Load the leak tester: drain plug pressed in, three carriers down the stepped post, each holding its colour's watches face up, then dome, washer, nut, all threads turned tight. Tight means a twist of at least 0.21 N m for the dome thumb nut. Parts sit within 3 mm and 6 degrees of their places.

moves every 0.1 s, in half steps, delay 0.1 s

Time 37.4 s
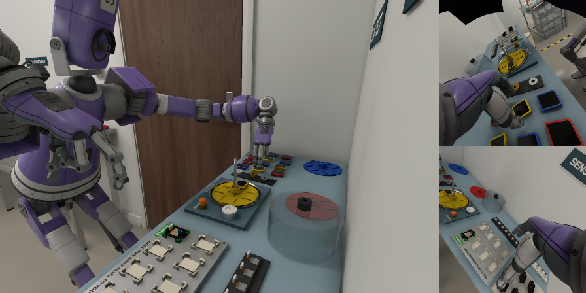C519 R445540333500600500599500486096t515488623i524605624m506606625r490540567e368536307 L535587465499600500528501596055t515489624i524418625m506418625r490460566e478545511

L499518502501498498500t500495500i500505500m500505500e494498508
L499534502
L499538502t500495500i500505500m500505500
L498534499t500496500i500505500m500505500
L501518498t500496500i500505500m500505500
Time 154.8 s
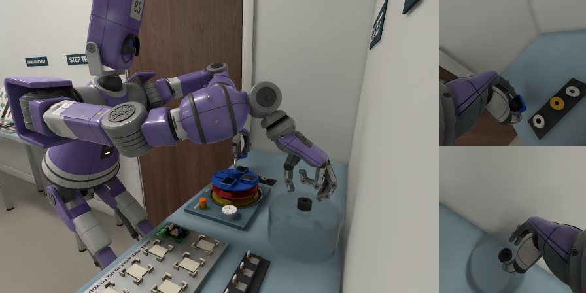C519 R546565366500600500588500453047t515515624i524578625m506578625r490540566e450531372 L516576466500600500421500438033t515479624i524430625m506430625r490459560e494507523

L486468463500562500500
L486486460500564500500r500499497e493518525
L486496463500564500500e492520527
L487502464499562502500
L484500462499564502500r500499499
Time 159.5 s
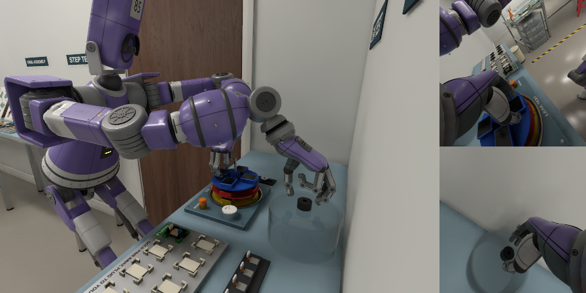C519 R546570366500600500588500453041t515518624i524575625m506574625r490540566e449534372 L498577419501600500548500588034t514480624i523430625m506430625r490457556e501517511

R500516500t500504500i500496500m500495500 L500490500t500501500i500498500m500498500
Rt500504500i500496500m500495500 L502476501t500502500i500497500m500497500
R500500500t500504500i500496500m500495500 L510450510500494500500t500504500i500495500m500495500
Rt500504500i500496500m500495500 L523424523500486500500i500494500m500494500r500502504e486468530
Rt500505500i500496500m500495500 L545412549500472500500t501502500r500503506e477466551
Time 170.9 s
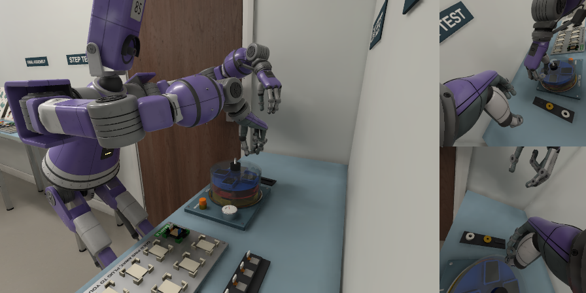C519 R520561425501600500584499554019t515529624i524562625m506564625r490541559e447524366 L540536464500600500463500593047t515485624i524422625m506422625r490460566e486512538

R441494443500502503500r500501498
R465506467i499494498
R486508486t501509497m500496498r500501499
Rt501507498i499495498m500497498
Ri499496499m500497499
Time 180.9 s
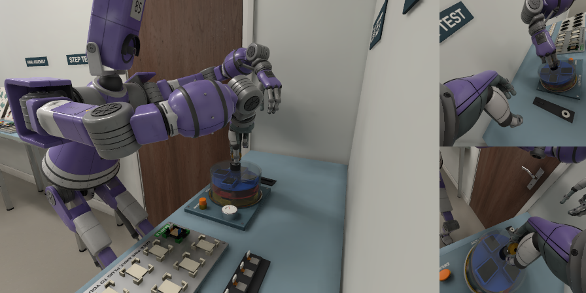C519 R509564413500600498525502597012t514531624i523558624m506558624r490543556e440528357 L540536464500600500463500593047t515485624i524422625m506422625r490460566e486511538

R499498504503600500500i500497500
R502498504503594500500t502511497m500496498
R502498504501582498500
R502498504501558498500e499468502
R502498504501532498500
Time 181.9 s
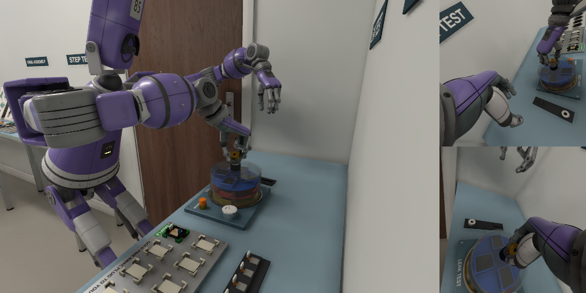C519 R508564414500600500591500540012t514530624i523557625m506557624r490543556e434521350 L540536464500600500463500593047t515485624i524422625m506422625r490460566e486511539

R501502498500422500500t500499500i500501500m500501500
R502502501500422500500t500498500i500502500m500502500
R502500501502422501500t500498500i500503500m500502500
R500500500502422501500t500498500i500503500m500503500
R500500500500422500500t500492500i500510500m500510500r500499503
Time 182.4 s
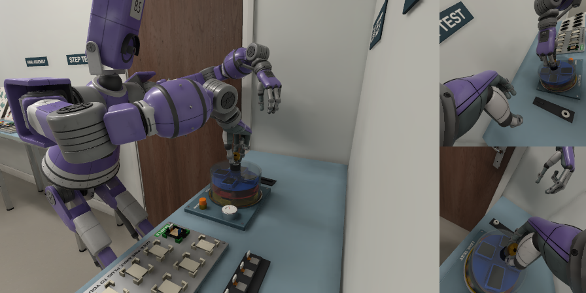C519 R509564413500600500541500591017t514527624i524559625m506560625r490543556e439529356 L540536464500600500463500593047t515485624i524422625m506422625r490460566e486511539

R500500503498424499500t501488500i500516501m500515501r500498506
R498500509498422499500t501485500i500519501m500519501r500497507e548488569
R494500513500428500500t500489500i500515500m500514500r500499506e543484571
R485500516500456500500t500494500r500500504
R478500518498484499500m500503500
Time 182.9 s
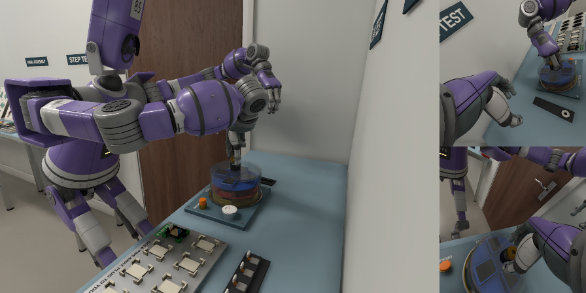C519 R508564416500600501473499596055t515511625i524582626m506581625r490540564e449528371 L540536465500600500463500593047t515485624i524422625m506422625r490460566e486511539

R474500523
R474500533r500500501
R487500538t500502500
R503500538t499505500
R521500532t496507500
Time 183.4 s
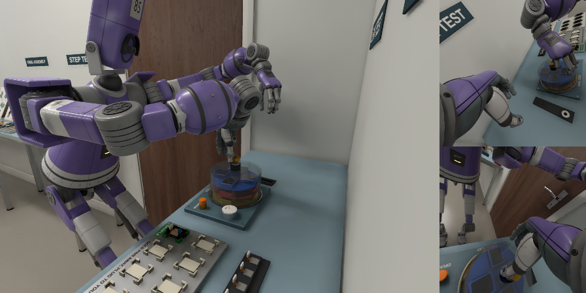C519 R502564423501600500471500596063t520506625i524583625m506583625r490541566e449529370 L540536464500600500463500593047t515485624i524422625m506422625r490460566e486511539

R533502516t493507500
R538502497500500500500t489503499
R533502478t488497499e510478523
R516504464t491491500e501476498
R497504459t496487500
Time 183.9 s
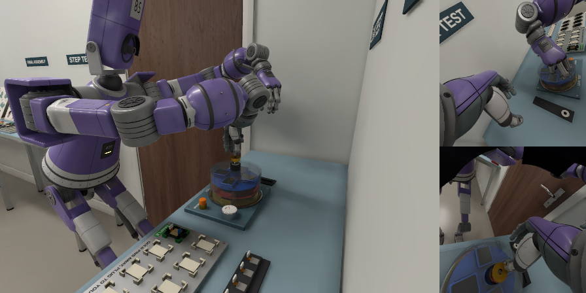C519 R509564425500600500471500596047t510522623i524583625m506583625r490541566e452525377 L540536465500600500463500593047t515485624i524422625m506422625r490460566e486511539

R478502467t502486501
R467502481t508488501
R465502503t512495501
R474500523t513502501
R490500535t510506501
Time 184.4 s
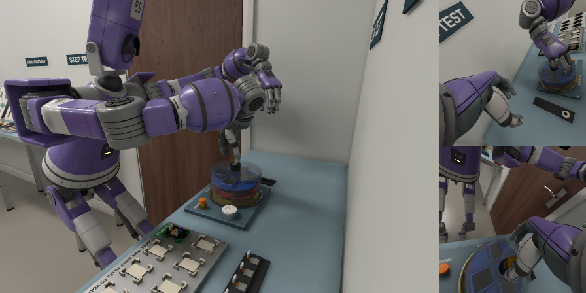C519 R504564419501600500471501596067t509501623i524583625m506583625r490541566e448526369 L540536464500600500463500593047t515485624i524422625m506422625r490460566e486511538

R508500537t505508501
R524500527t500509500
R535500510t495509500
R536502490t489506500
R531504474t486499501
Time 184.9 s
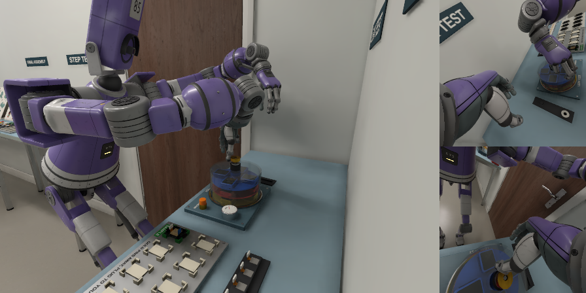C519 R506564427500600500471500596051t530517623i524583625m506583625r490541566e452526376 L540535465500600500463500593047t515485624i524422625m506422625r490460566e486511539

R514506460t484490501e497494495
R499506453t485482502e487496474
R495508452t491474502
R495508458t500469502
R495508471t509471501
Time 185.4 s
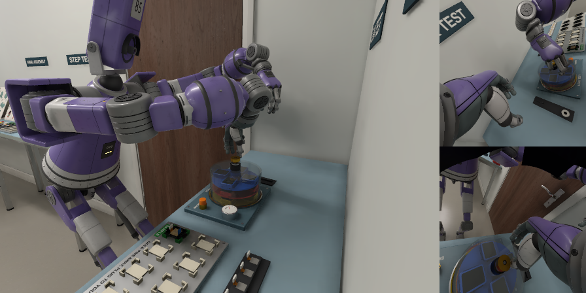C519 R508564419501600500470500595052t501517623i524583625m506583625r490541566e450525373 L540536465500600500463500593047t515485624i524422625m506422625r490460566e486511539

R497502490t509492500
Rt507505501
Rt505510501
hold
R497500500
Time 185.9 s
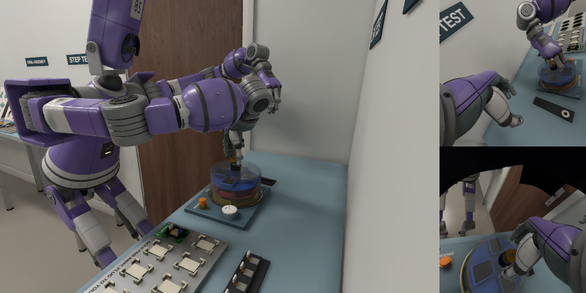C519 R508565416500600500471500596061t515508624i524583625m506583625r490541566e450526372 L540536464500600500463500593047t515485624i524422625m506422625r490460566e486511539

R490498503
R482498506t500501500
R475498521
R474500533
R486500540
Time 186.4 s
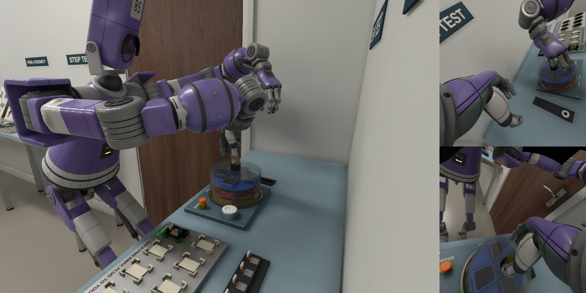C519 R503564419500600500471501596061t516507624i524583625m506583625r490541566e448527368 L540536464500600500463500593047t515485624i524422625m506422625r490460566e486511539

R503500538t498505500
R521500532502498501500t496506500
R533500519t492506500
R538500500t489505500e517486539
R533502481t486498500e513478526
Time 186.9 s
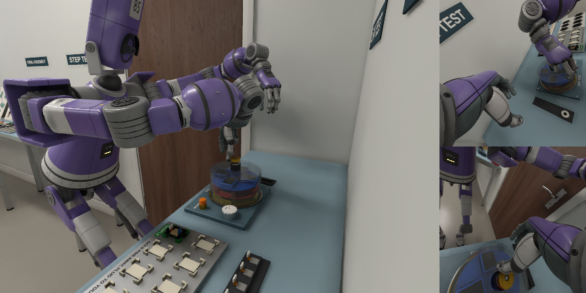C519 R506564427499600500471500596051t524517624i524583625m506583625r490541566e452525376 L540535465500600500463500593047t515485624i524422625m506422625r490460566e486511539

R517504463t487491500
R499504456t491487500
R479504465t498484501
R465504483t505486501
R463500504t510493501
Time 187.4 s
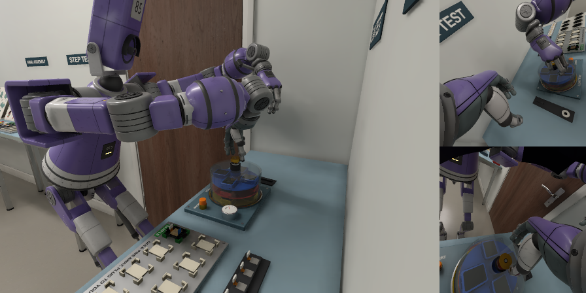C519 R507564420500600500470500595061t501507623i524583625m506583625r490541566e450525371 L540536464500600500463500593047t515485624i524422625m506422625r490460566e486511538

R471500523t513500501
R490500535t512507501
R508500537t507510501
R526500528t500512500
R534500512t495511500
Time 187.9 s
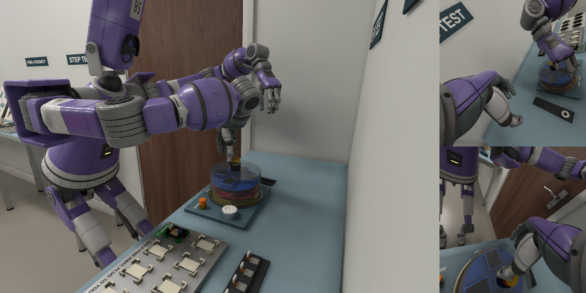C519 R503564425499600500471500596066t526502624i524583625m506583625r490541566e450525373 L540536464500600500463500593047t515485624i524422625m506422625r490460566e486511538

R535500495t488511500
R530502478t483507501e507486521
R516502467t478497501e500484500
R500504459t481486502
R495506455t485478502
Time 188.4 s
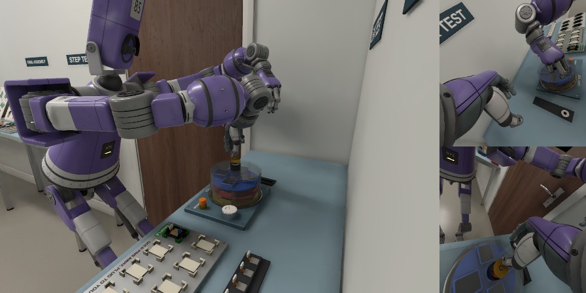C519 R508564423499600500471499596036t518533621i524583625m506583625r490541566e451523375 L540536465500600500463500593047t515485624i524422625m506422625r490460566e486511539

R498506458t491470502
R501504467t497463503
Rt509468501
R498500496t510493501
Rt510507501
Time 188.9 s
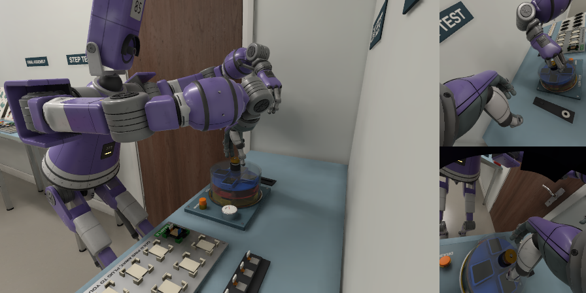C519 R508565416500600500470500596070t506498623i524583625m506583625r490541566e450524372 L540536464500600500463500593047t515485624i524422625m506422625r490460566e486511538

Rt507512501
hold
hold
R490500503
R481500508
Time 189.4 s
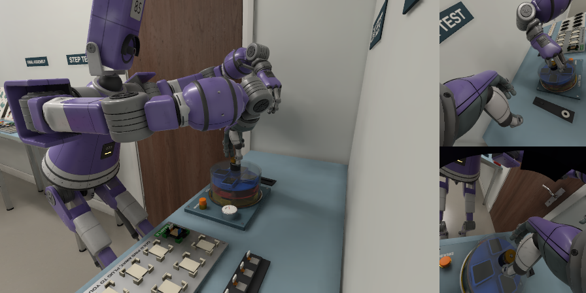C519 R507565417500600500470500596059t515510624i524583625m506583625r490541566e450524371 L540536464500600500463500593047t515485624i524422625m506422625r490460566e486511538

R474500523
R473500537
R489500545t500504501
R509500543t498507501
R514500537t494508500e513492528
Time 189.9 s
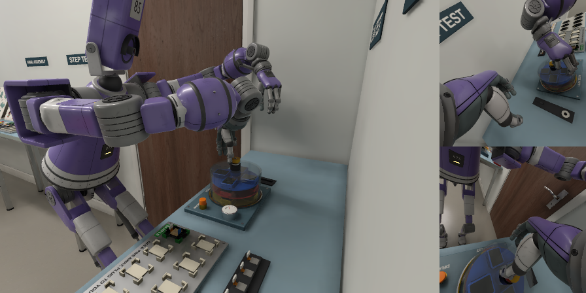C519 R502565424500600500471500596063t522505624i524583625m506583625r490541566e449525371 L540536464500600500463500593047t515485624i524422625m506422625r490460566e486511538

R514500527t490508500
R530502514t488505499
R544502497t497500500
R541500471t501498500
R527500447t502497500
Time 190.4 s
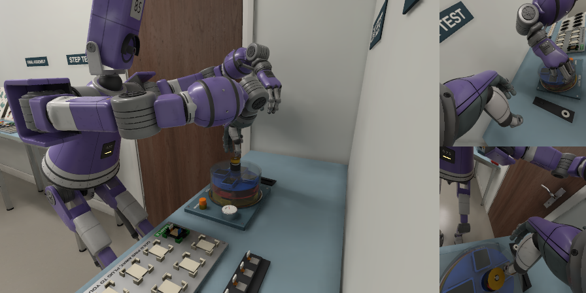C519 R510565428499600500470499596055t513513624i524583625m506583625r490541566e454523381 L540536465500600500463500593047t515485624i524422625m506422625r490460566e486511539

R495500445498500499500t502498500
R469500455
R472498478
R489498494
hold
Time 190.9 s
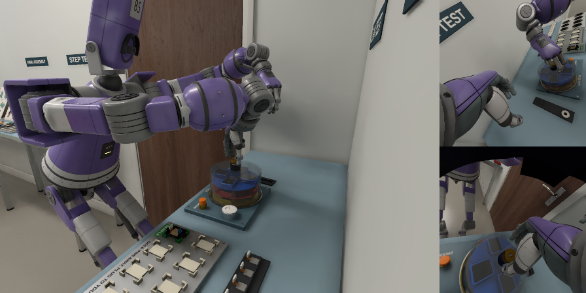C519 R507565417500600500470500596058t515511624i524583625m506583625r490541566e450524372 L540536464500600500463500593047t515485624i524422625m506422625r490460566e486511539

hold
R502500494t500503500i500497500m500497500
R504500488t500505500i500495500m500495500
R504500488t500505500i500495500m500495500
R502500491t500504500i500495500m500495500
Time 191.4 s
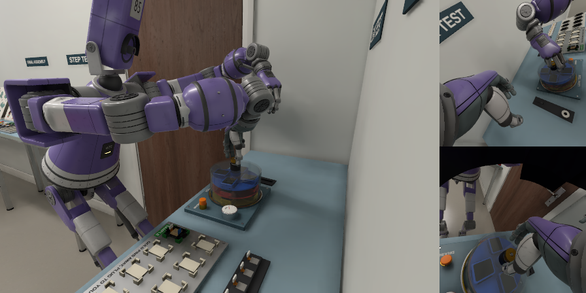C519 R508565415500600500471500596051t515514624i524580625m506580625r490541566e450524373 L540536464500600500463500593047t515485624i524422625m506422625r490460566e486511539

R501500493t500504500i500495500m500495500
R502500494t500504500i500495500m500495500
R502500494t500504500i500495500m500495500
Rt500504500i500495500m500495500
R501500498t500504500i500495500m500495500
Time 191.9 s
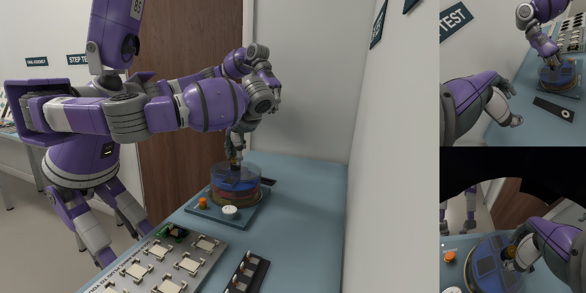C519 R509565413500600500470500596037t515520624i524572625m506572625r490541566e450524373 L540536464500600500463500593047t515485624i524422625m506422625r490460566e486511539

Rt500504500i500495500m500495500
Rt500504500i500495500m500495500
Rt500504500i500495500m500500499
Rt500505500i499500500m500501500
Rt500505500i500501500m500501500
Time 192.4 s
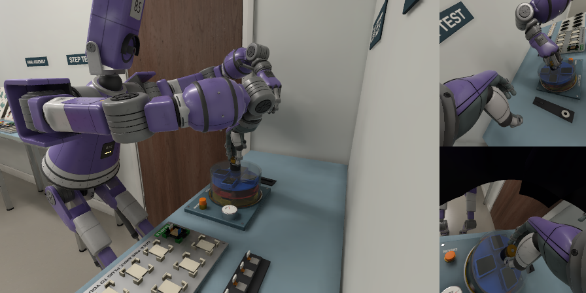C519 R509565414500600500470500596026t515526624i524566626m506568625r490541566e450524373 L540536465500600500463500593047t515485624i524422625m506422625r490460566e486511539

Rt500502500
Rt500507498i500493498m500495498r500500499
R500500500501502498500t501515495i499488497m500491497r500500497e498494493
R500500500503516500500t502522493i498486496m499488496e486498476
R498500499502534501500t502522492r500500497
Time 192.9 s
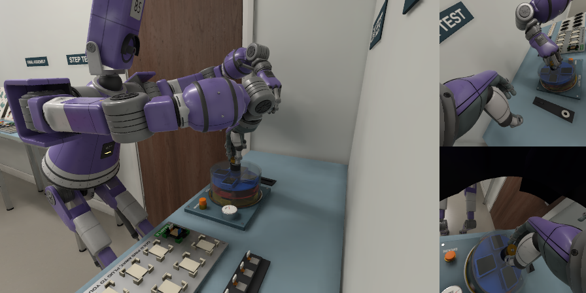C519 R509565414500600500473500596022t516529624i524565625m506567625r490541564e449524370 L540536465500600500463500593047t515485624i524422625m506422625r490460566e486511539

R500500497500558500500t502524491i497486496m499488495r500500497
R501500498498580499500t504526490i498485495m500487494e446492424
R500500500500592500500t504527489i497483494m500486494r500500497
R501500498501592498500e449468442
R501500498501588498500r500501497
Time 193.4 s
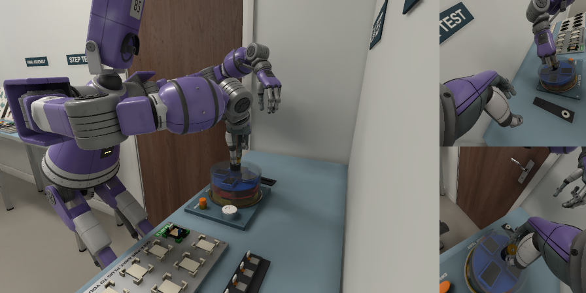C519 R508565414500600500538500593020t513530624i525565625m506567625r490541560e437520354 L540536464500600500463500593047t515485624i524422625m506422625r490460566e486511539

R501500498501586498500i497484495
R502500497501572498500e481440495
R501500496500556500500t507527490r500501498
R501500498500548500500
R501500498500546500500
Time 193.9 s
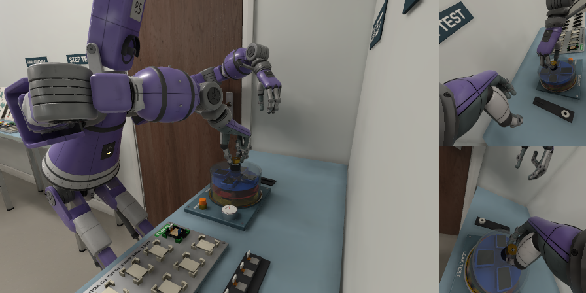C519 R508565414500600501587499549020t514530624i525565625m506567625r490542556e432507352 L540536465500600500463500593047t515485624i524422625m506422625r490460566e486512538

R501500496497546500500t505526490m500488495r500501500
R500500497497548500500t505520493i497487495m500490496r500501500
R500500497500548500500t505523492i497485495m500489496
R501500496500546500500t506526490i496484494m500487495
R501500496499548502500t506527489i496483494
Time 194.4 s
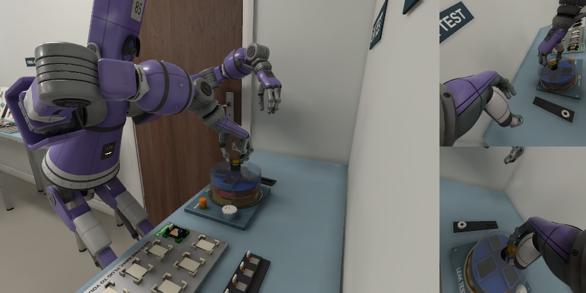C519 R508565414501600501600499509021t514530624i525565625m506567625r490543556e435502356 L540536465500600500463500593047t515485624i524422625m506422625r490460566e486512538

R501500496499548502500t507527489e519480531
R501500496497548500500
R501500496497546500500
R499500494499536502500
R499500494499526502500
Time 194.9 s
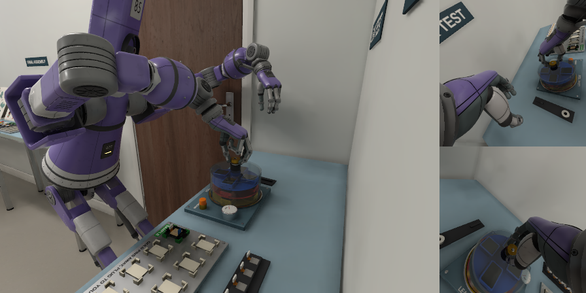C519 R508565414501600500595499467020t513530623i524565625m506567625r490543556e440499364 L540536465500600500463500593047t515485624i524422625m506422625r490460566e486511539

R499500494499520502500
R498500499500492500500t511527489
hold
hold
hold
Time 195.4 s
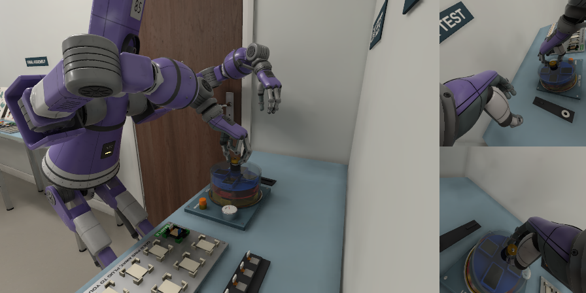C519 R508565414501600501594499466021t513530623i524565625m506567625r490543556e440499364 L540536464500600500463500593047t515485624i524422625m506422625r490460566e486511539

hold
Rt506514496i498491498m500493498
R498498499t500499500i500499500m500499500
Ri500501500m500501500
R500496500t500499500i500501500m500501500
R500488500t501499500i499502500m500502500
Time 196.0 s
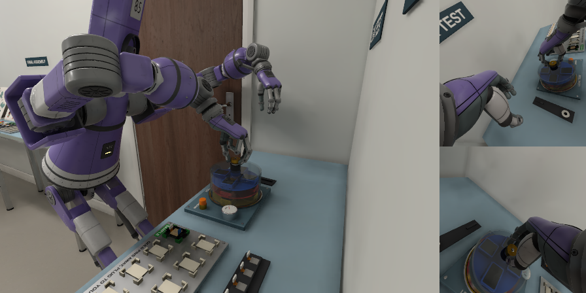C519 R508565414501600500594499465025t512528624i525567626m506568625r490543556e440499364 L540536464500600500463500593047t515485624i524422625m506422625r490460566e486511539

R498476499t500498500i499502500m500502500
R488452493t501490500i499508499m500508499r500498504e481470495
R473434486t501489500i499510499m500508500r500497506e467460484
R441442468t502492500i500507499m500505500r500497507e446466459
R412460450i500503500r500499505
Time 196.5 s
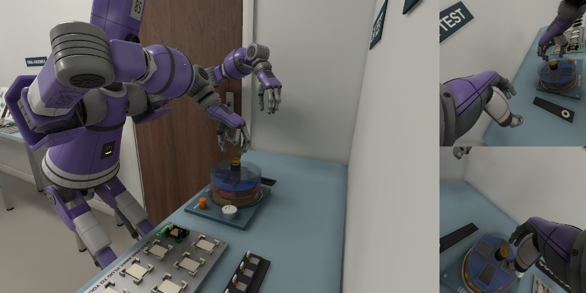C519 R504553412501600500594499465043t514518624i524576625m506577625r490541560e432492359 L540536465500600500463500593047t515485624i524422625m506422625r490460566e486511539

R398482442r500500504e420508424
R401494444e422522428
R432502461e442514454
R462502480i500499500r500500501
R483502492
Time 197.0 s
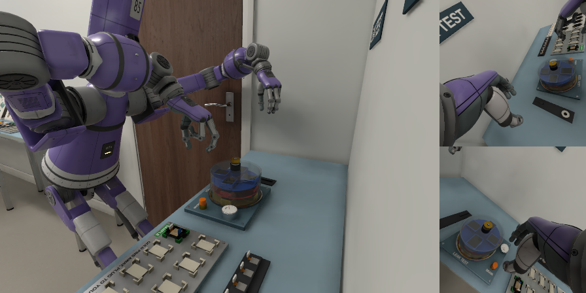C519 R481549399502600500594499465046t515517624i524578625m506577625r490540565e415494344 L540536464500600500463500593047t515485624i524422625m506422625r490460566e486511539

hold
R498500499
hold
R500500500
hold
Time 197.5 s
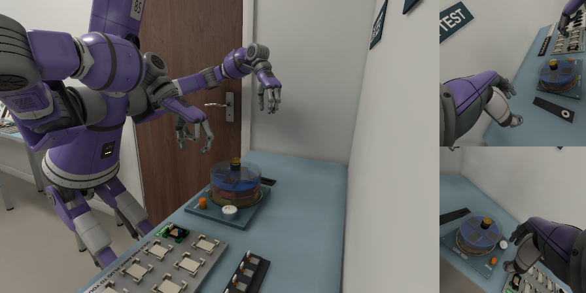C519 R480549398501600500594499465045t515517624i524577625m506577625r490540566e414494344 L540536464500600500463500593047t515485624i524422625m506422625r490460566e486511539

hold
hold
hold
hold
hold
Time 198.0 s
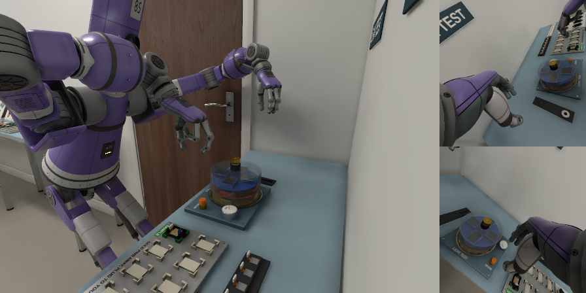C519 R480549398501600500594499465045t515517624i524577625m506577625r490540566e414494344 L540536464500600500463500593047t515485624i524422625m506422625r490460566e486511539

done
